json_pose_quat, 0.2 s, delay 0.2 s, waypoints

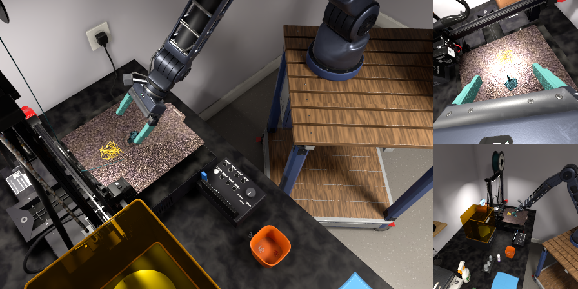R 807 314 202, 59 41 -70, 57 -82 0, 110. Camera 538 904 1035, 2 -54 -84, -100 -4 0
{"arm": {"position": [0.807, 0.314, 0.202], "rotation": [0.116, -0.879, -0.277, -0.370], "gripper": 0.110}}

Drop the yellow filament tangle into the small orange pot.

{"arm": {"position": [0.859, 0.348, 0.167], "rotation": [0.117, -0.882, -0.276, -0.365], "gripper": 0.089}}
